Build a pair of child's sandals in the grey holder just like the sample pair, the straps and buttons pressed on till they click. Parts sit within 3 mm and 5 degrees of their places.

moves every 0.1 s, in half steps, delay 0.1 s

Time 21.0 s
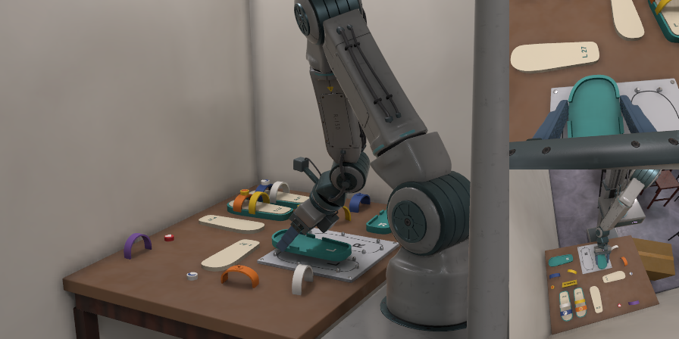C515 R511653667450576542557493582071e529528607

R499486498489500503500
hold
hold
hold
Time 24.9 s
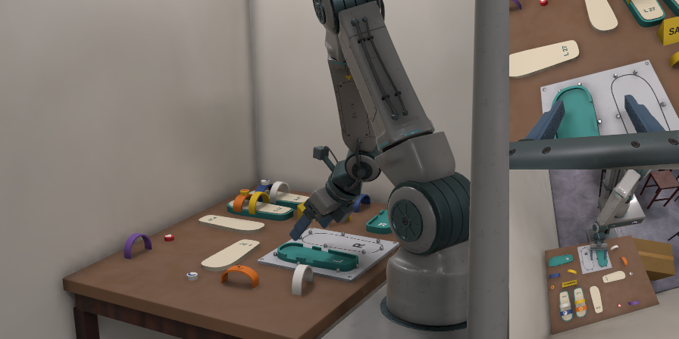C515 R521649669455577546571500570084e536524605

R549492552502538500508
R549496550502538500500
R549498550502538500500
R551498550502538500500
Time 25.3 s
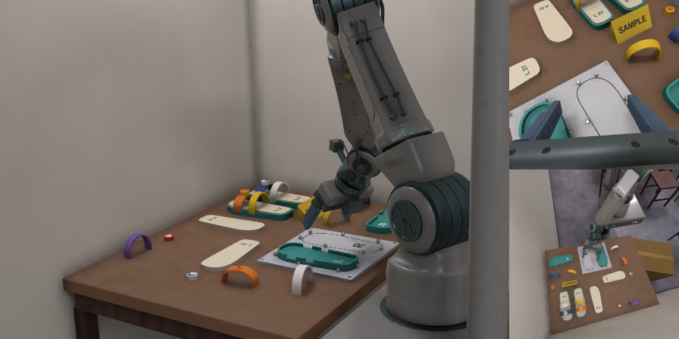C515 R531647679468576557588500548092e536525606

R552498548502538500500
R552498548502538500500
R552498548502538500500
R550498548502536500500
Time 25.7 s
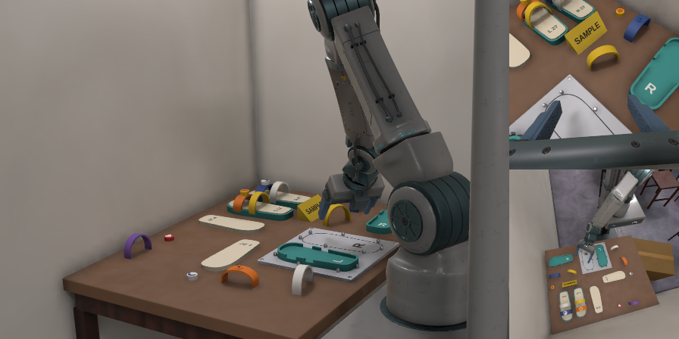C515 R542647690484575564597500523092e534527609

R550500546502536500500
R552500546502538499500e471526517
R552502546502538499500e456534518
R550502546502538499500e454540519
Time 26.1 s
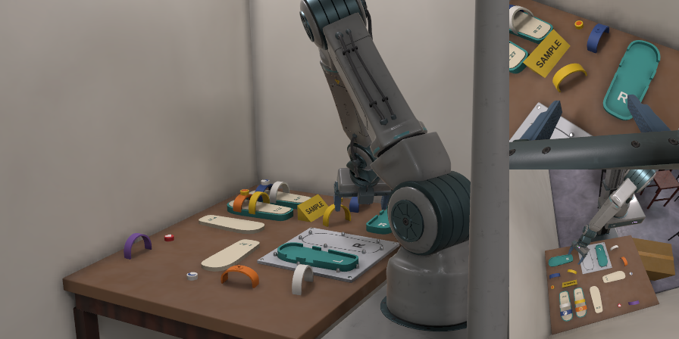C515 R552647699502574567600500497092e531531612

R552502546502538499500e459542523
R552504546502538500500e467542524
R553506545502538500500e476542529
R551508544502536499500e486540531
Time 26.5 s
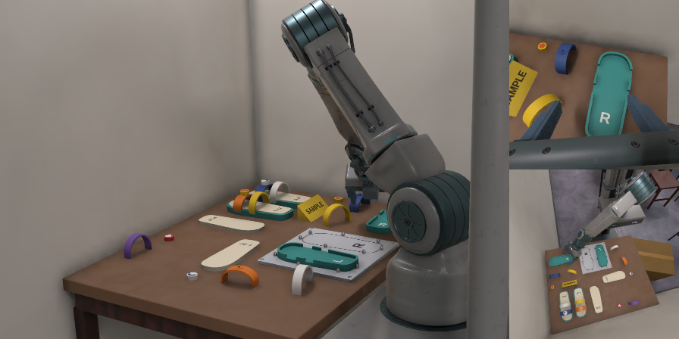C515 R563648709519574565596501471092e523539617

R549510542502536499500e497538534
R541518533500530498500e502536533
R529522524500522498500
R515516514
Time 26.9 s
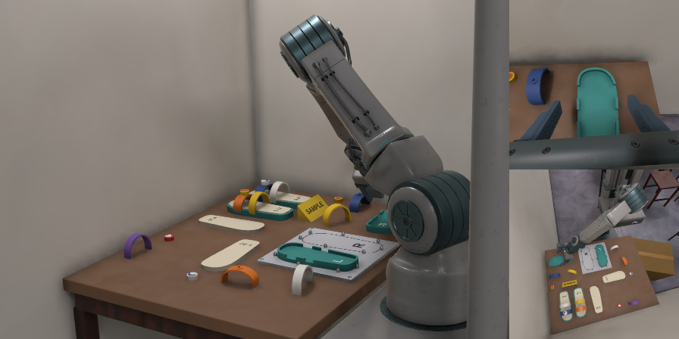C515 R572651717534573559586500449092e522547624

R505506505502504500500
hold
R500498498500500500500
hold
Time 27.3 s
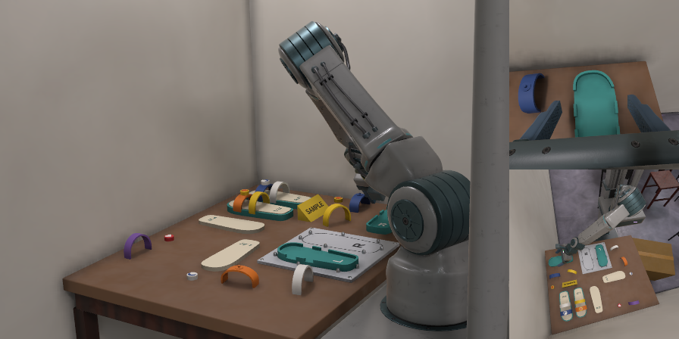C515 R573652718536573558584501447092e522550626

R502502500
R506512510
R511524519
R516530525
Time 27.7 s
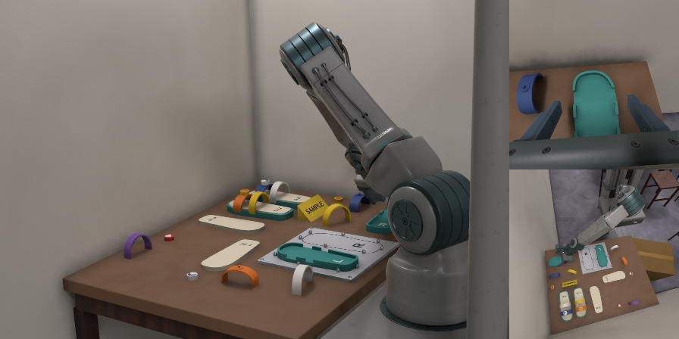C515 R574654719536573558585500447092e522551627

R515528522
R510522517
R507516512
hold
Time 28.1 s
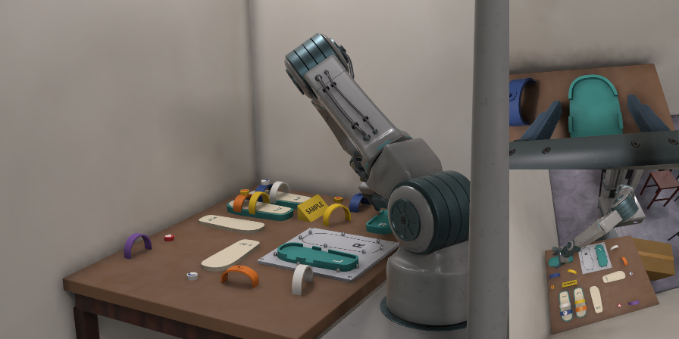C515 R577659723536573558585500447092e525556632

R501502502
hold
hold
R500500498498500500460
R500500498498500500460
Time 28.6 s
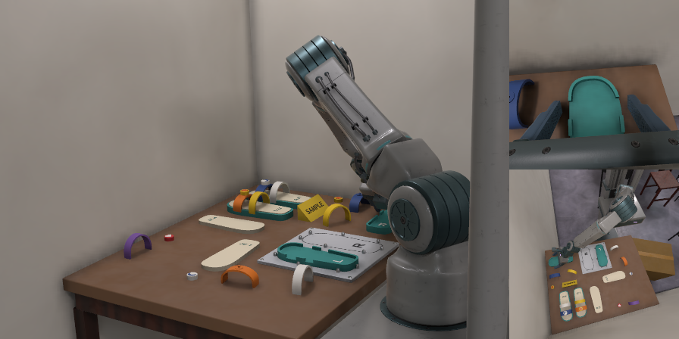C515 R577660724536573558585500447092e525557633

R500500500500500500460
R500500500500500500490
R500500500500500500490
R500500500500500500490
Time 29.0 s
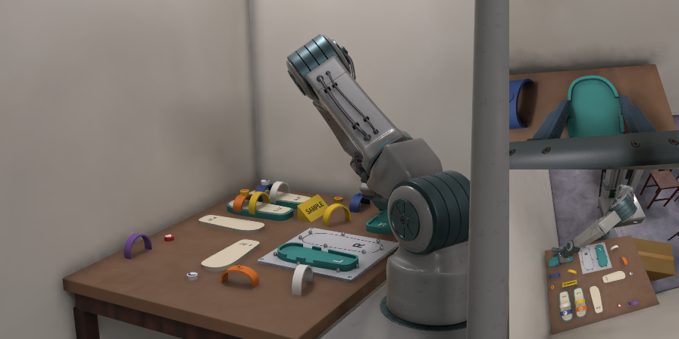C515 R577660724537573558585500447071e526557633

hold
hold
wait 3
R497476497500496500500
R491454494500490500500
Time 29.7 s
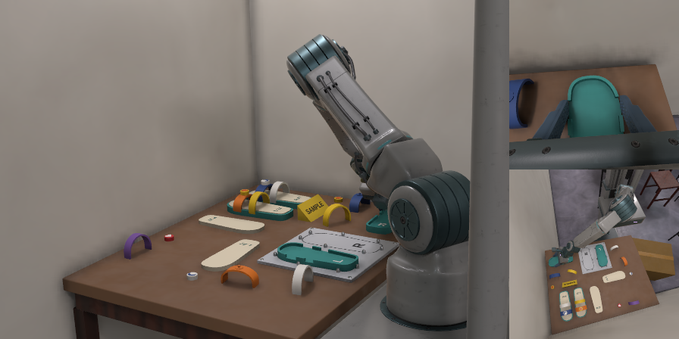C515 R577660724537573558585500447071e526557633

R479444484502480500500
R467452477500470500500
R458464471500464500500
R460472469500462500500
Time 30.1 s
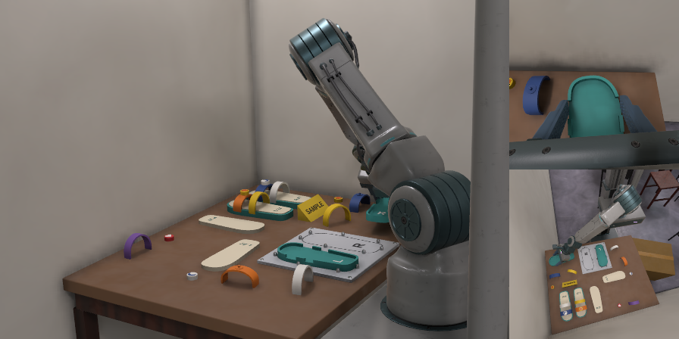C515 R573650721529573562591500458071e526548627

R459482469500462500500
R458486471500462500500
R459488469500462500500
R459490469500462500500
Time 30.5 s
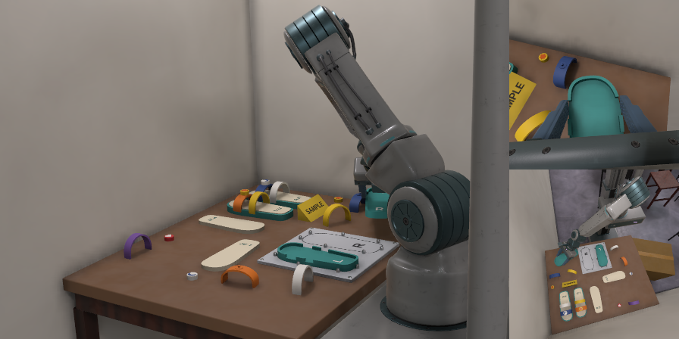C515 R564646714511573568599500484071e524542621

R459492467500462500500
R459494467500462500500
R459496467500462500500
R459496467498462501500
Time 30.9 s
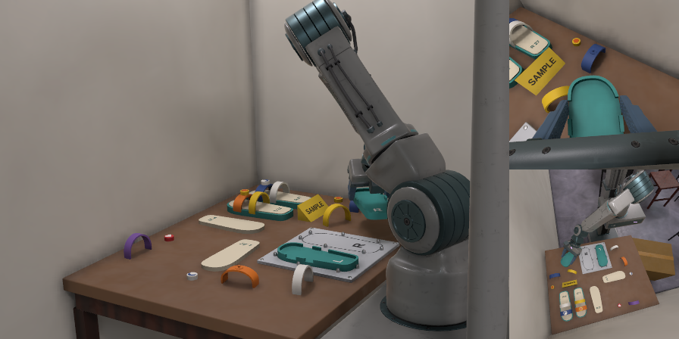C515 R556644708493572569599499511071e525538617

R457496466498462501500
R459496467500462500500e506492493
R460500465500462500500
R458500464500462500500
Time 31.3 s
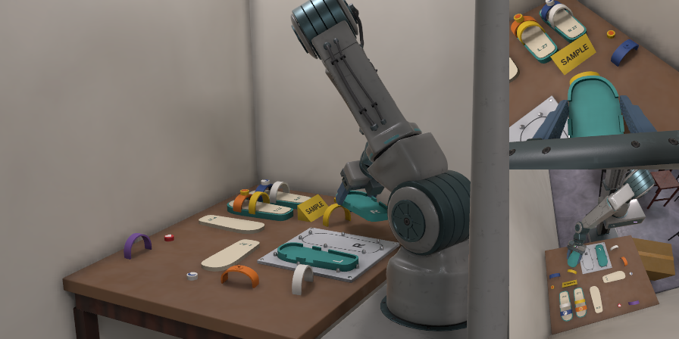C515 R547643701475573564593500537071e527535615

R460500465500464500500
R460500465500462500500
R460504465500462500500
R462508463500462502500
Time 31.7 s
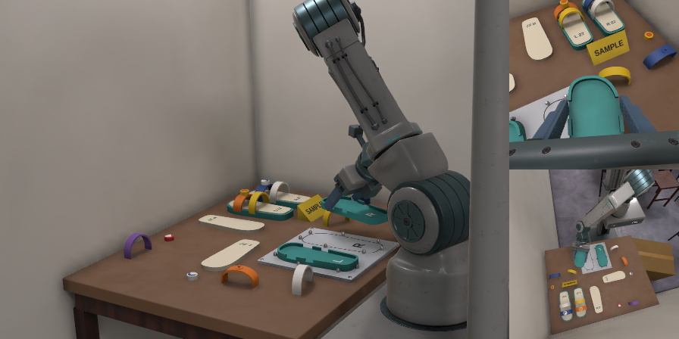C515 R539643693459573555580499561071e528534615

R462516463498462501500
R463524466498464500500
R472536474500474500500
R482542483500484500500
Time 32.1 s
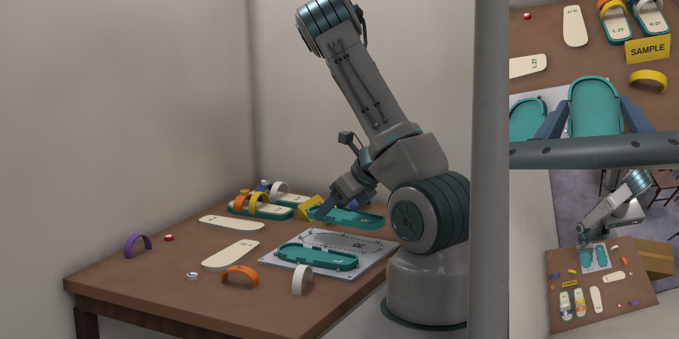C515 R531646686446573542561500579071e529536617

R494532492e489526520
hold
hold
R500498500500500500500
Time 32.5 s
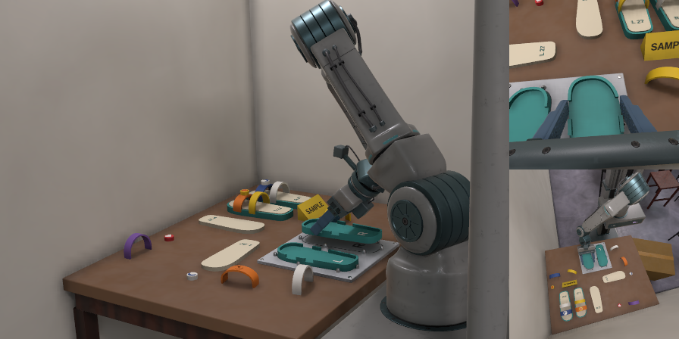C515 R529652684443573538555500584071e527540620

R500500500
R500510500
R502518500
R501518502
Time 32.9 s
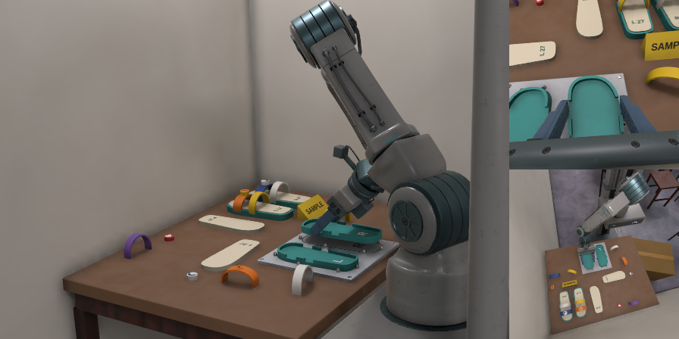C515 R529653684443573537555500584071e527541621

R500512502
R500510500
R500510500
R500510500
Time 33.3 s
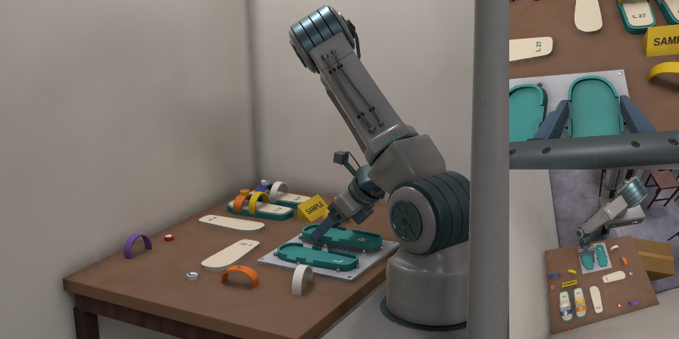C515 R529656684443573537555500584071e527543623

R500508500
hold
hold
hold
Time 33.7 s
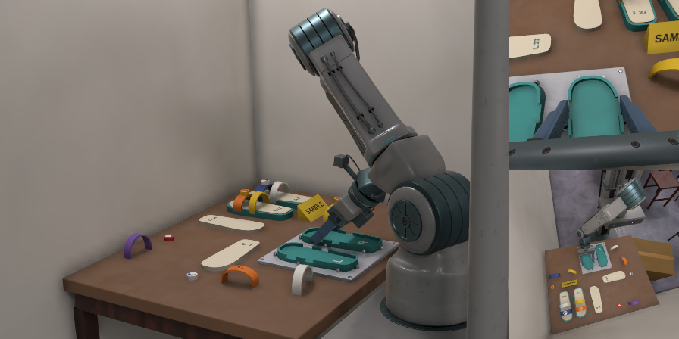C515 R529657684443573538555500584071e526544624

R500500500500500500513
hold
hold
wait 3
R495478497500496500500
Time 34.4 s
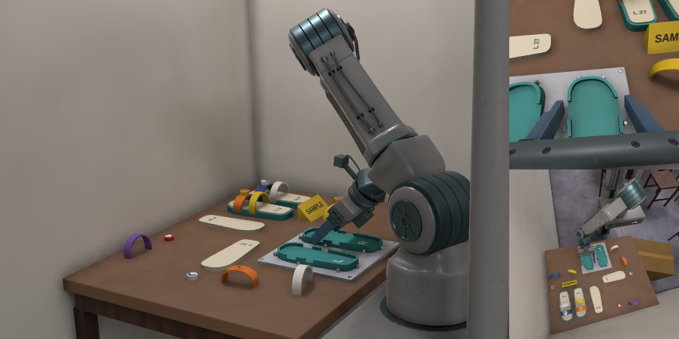C515 R529657684443573538555500584084e526544624

R487458495500490500500
R473452491500480500500
R462464486500470500500
R455478484500464500500
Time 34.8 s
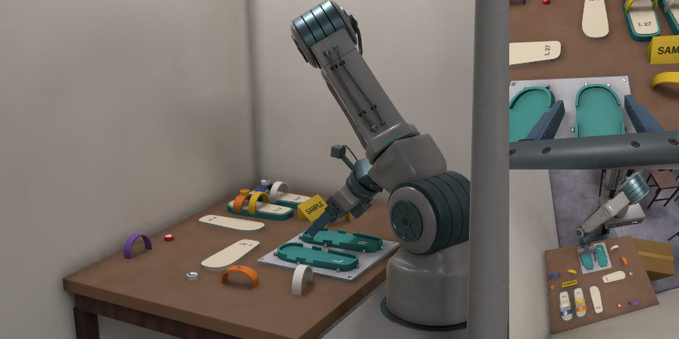C515 R526651683440573533549500587084e527540620

R453488482500462500500e486504497
R451494483500460500500
R453498484500460498497
R455500482500462498500
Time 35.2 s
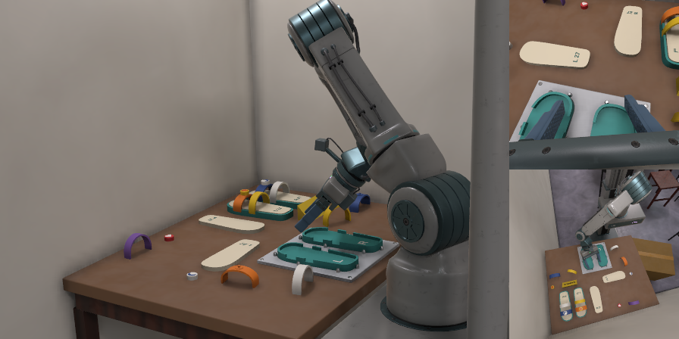C515 R517648680434573517524500597084e525540619

R455500482500462500500
R453500482498462500500
R455500482500462500500
R456500480500462500500
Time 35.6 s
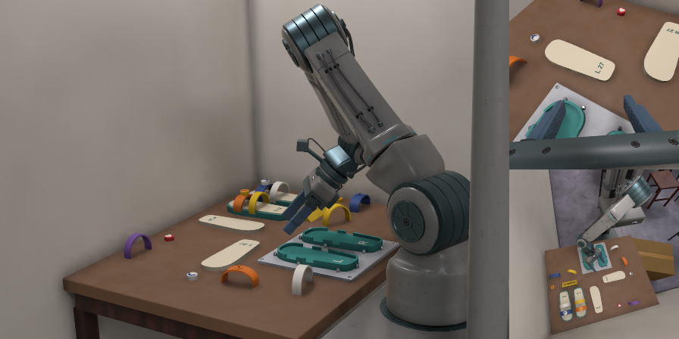C515 R507648676432574498497500600081e523542620

R457502483500462500500
R457502483500462500500
R457502483500462500500
R457502483500462500500e474524504
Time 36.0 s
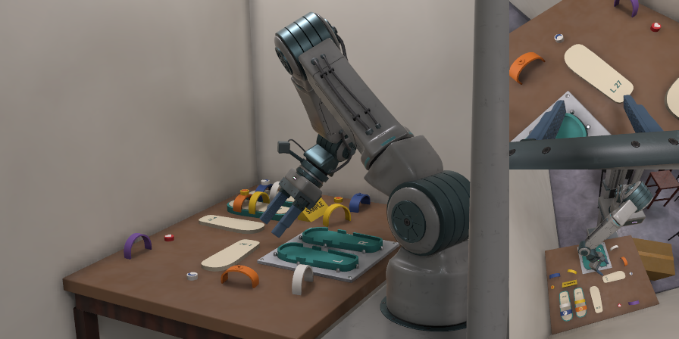C515 R498648672436574480470500595081e520546621

R459504483500462498500
R459504483500462500500
R459504483500462500500
R458504485500462500500
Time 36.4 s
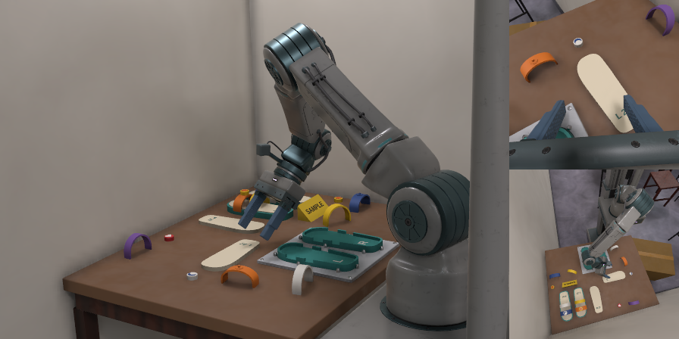C515 R490649669444574463445500584081e515551622

R458506485500462500500
R461508484500462500500
R463512484500464500500
R466516487502470500500
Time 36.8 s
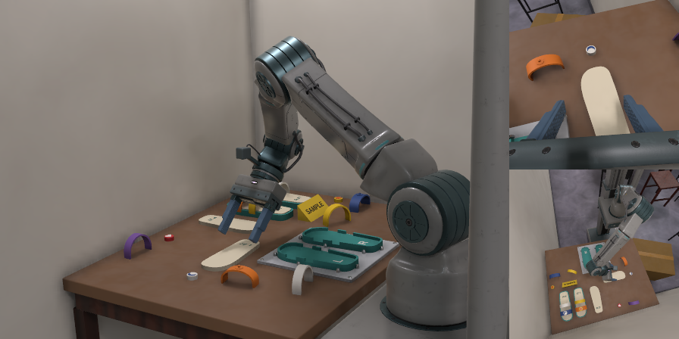C515 R482650665456574449425500566081e511556623

R475520492502478500500
R487514495500488500500
hold
hold
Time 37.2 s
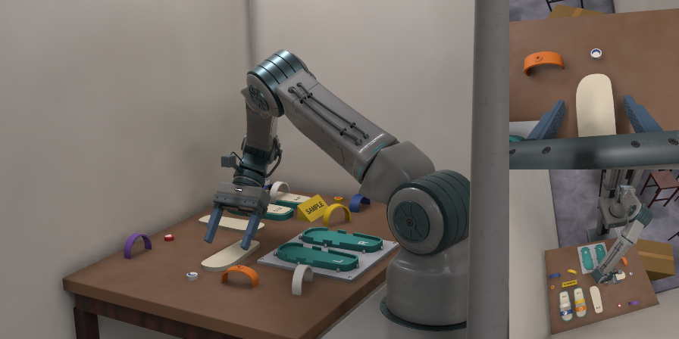C515 R476653663465575443415500552081e507562624

hold
R496510493
R491520485
R489524479
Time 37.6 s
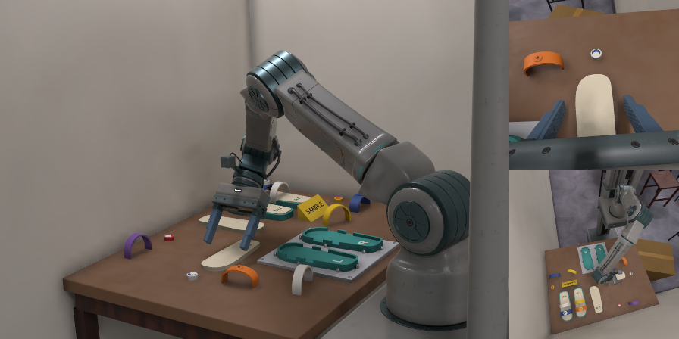C515 R476654663465574443415500552081e507562624

R489522481e484508490
R491518485
R494514490500498498500
R497506495
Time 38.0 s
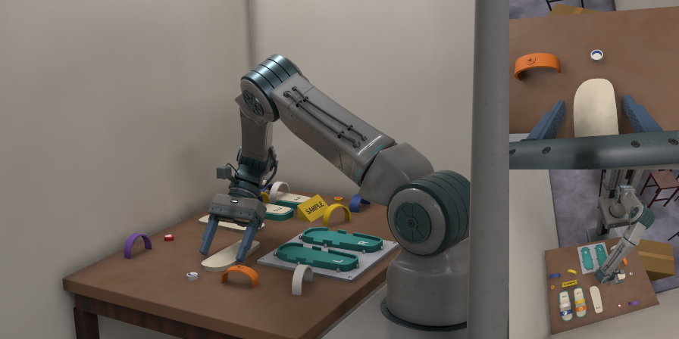C515 R474659659465574443415500552081e504563622

R499502498500500500500
R500500500
hold
hold
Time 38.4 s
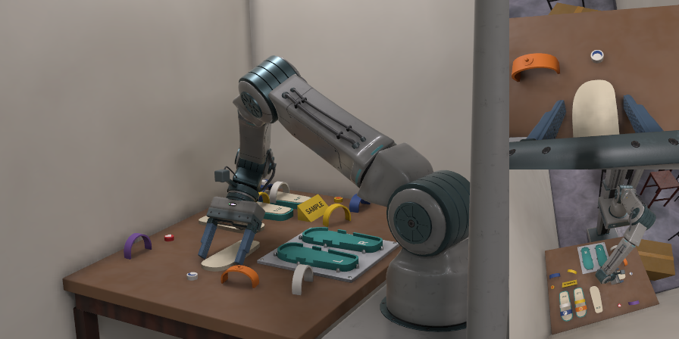C515 R473660658466575443414500552081e504564622

hold
R500500500500500500460
R500500500500500500460
R500500500500500500460
R500500500500500500490
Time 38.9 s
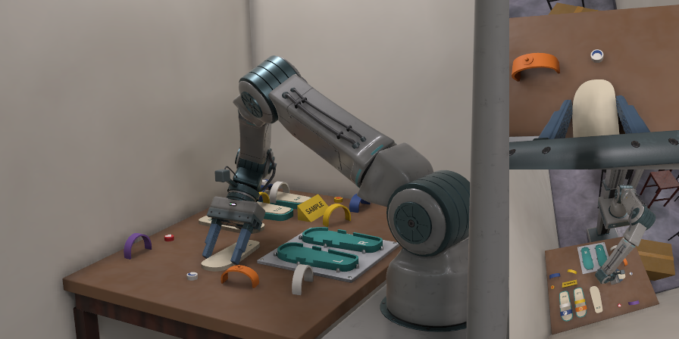C515 R473660658466575443414500552060e504564622

R500500500500500500490
R500500500500500500490
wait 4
R504478499500504500500
R508456500500510500500
R516450500500522500500
R525460500500532500500
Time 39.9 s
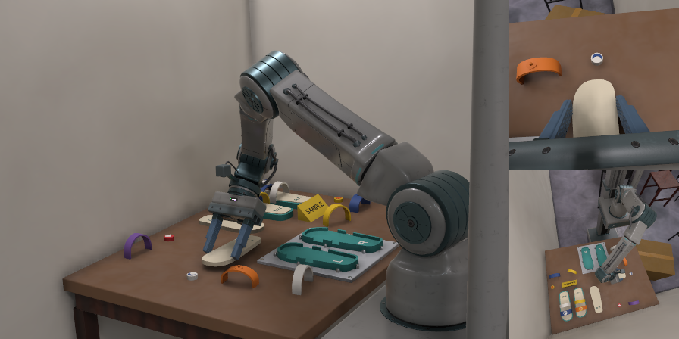C515 R474655659464575444416500554060e505560620

R531472500500538500500
R531478500500538500500
R531484500500538500500
R531488502500538500500e515464481
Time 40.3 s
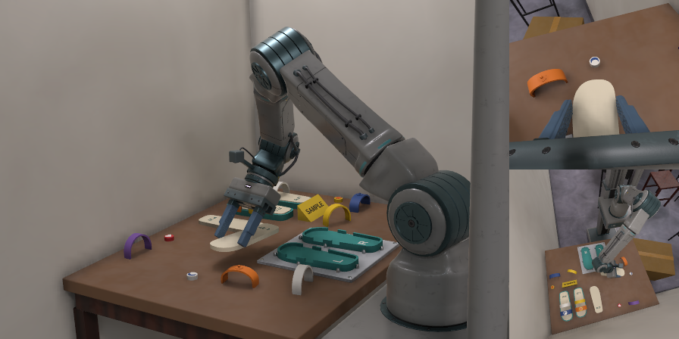C515 R480649658451575455432500573060e510550617

R531490502500538500500
R531492502500538500500
R532494502500538500500
R534494503500540500500
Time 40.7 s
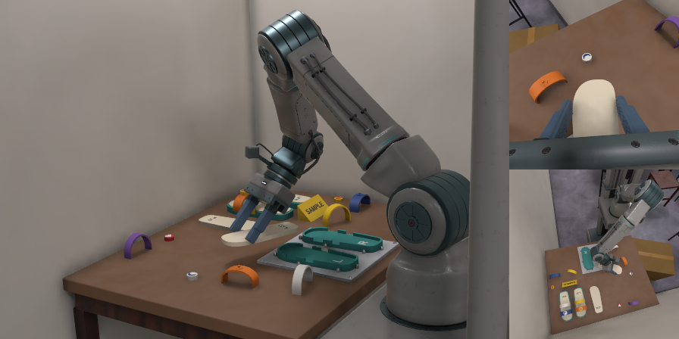C515 R486647659441575470454500589060e513543613

R532496502500540500500
R533496500500538498500
R533496500500538498500
R534498503500538500500e511480482
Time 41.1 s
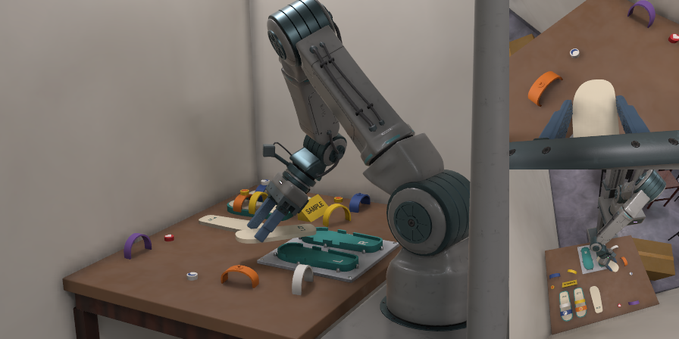C515 R493646659435575487481500598060e518536609

R534500503500538500500
R534500503500538500500
R534498503500538500500
R535498501500538500500
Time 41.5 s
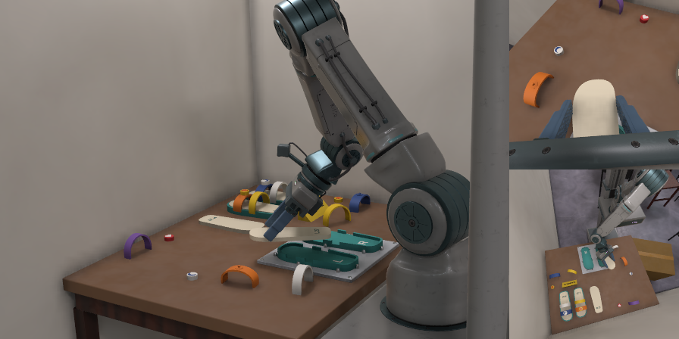C515 R500646660434575506508500600060e520532606

R535502501500538500500
R537504501500538500500
R538508504500538500500
R534512503500538500500
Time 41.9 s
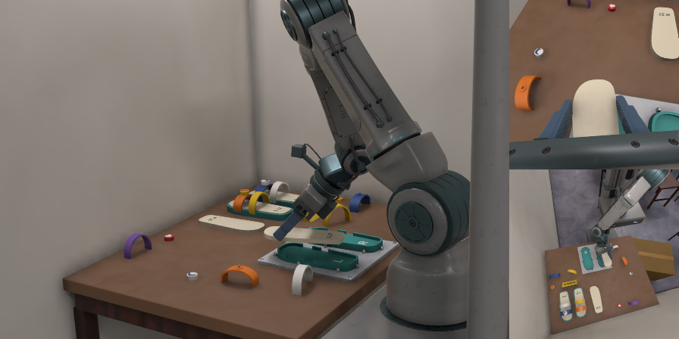C515 R507646660438575523535500594060e523529603

R529522501500530500500
R520528501500520500500
R510522501
R502508500500504500500
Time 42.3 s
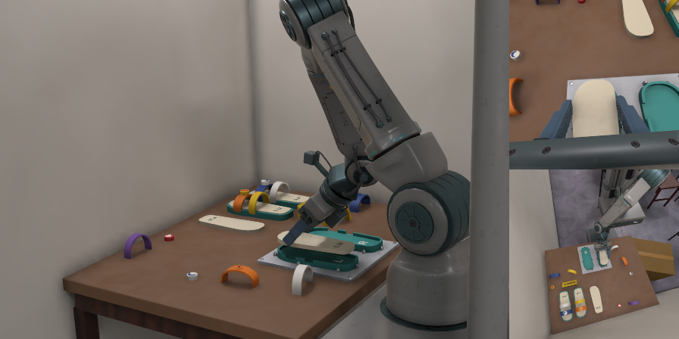C515 R513650660444574536554500584060e522530603

R500500500
hold
R500502500
R500508498e489510503
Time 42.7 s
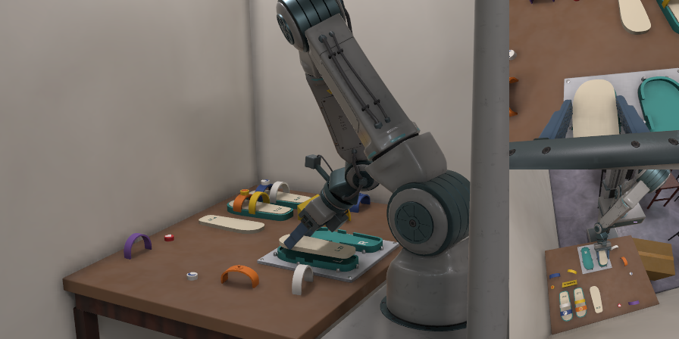C515 R513651661444574537556500583060e521530604

R500516498
R500516500
R500510500
R500508500
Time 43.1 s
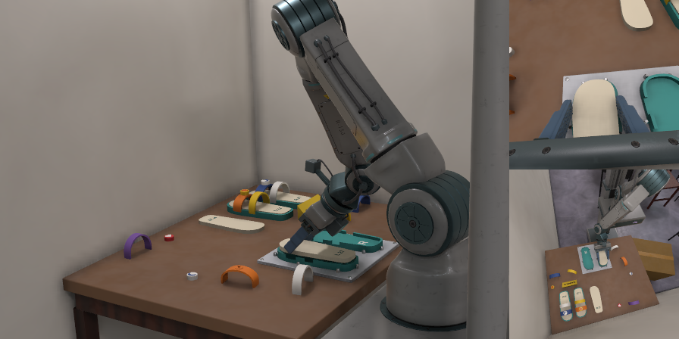C515 R513653660444574537555500583060e519533605

R500510500
R500510500
R500506500
R500504500
